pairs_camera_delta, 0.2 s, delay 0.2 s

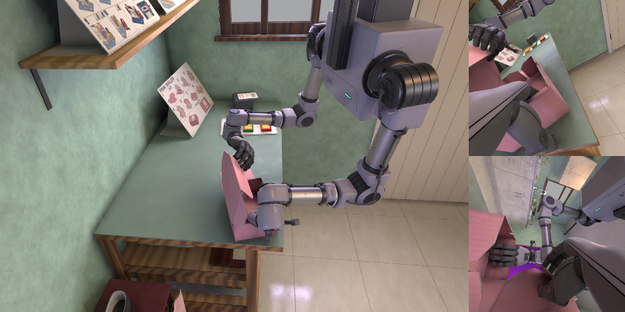R 14 42 1125, -33 75 -57, 79 -11 -60, 29, tips 15 30 123, 23 76 126, 5 73 125, -13 72 121, -33 71 109. L 103 268 1059, 3 80 59, 18 58 -79, 44, tips 15 -17 124, 23 -76 125, 5 -76 125, -13 -77 122, -34 -77 109. Base. Camera 1653, -4 -81 -58

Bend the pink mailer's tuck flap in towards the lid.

R: position x=+7 y=-4 z=-3 rotation rx=-3.8 ry=-6.5 rz=-8.0 grip=+5 thumb thumb_x=+0 thumb_y=-7 thumb_z=+1 index index_x=+0 index_y=-5 index_z=+0 middle middle_x=+0 middle_y=-2 middle_z=+0 ring ring_x=+0 ring_y=-1 ring_z=+0 little little_x=+0 little_y=+0 little_z=+1 | L: position x=+4 y=+12 z=+3 rotation rx=-1.9 ry=+0.3 rz=-0.6 grip=-1 thumb thumb_x=+0 thumb_y=+0 thumb_z=+0 index index_x=+0 index_y=+3 index_z=+1 middle middle_x=+0 middle_y=+0 middle_z=+2 ring ring_x=+0 ring_y=+0 ring_z=+0 little little_x=+0 little_y=+0 little_z=+0 | base forward=+0 left=+0 turn_left=+0.0
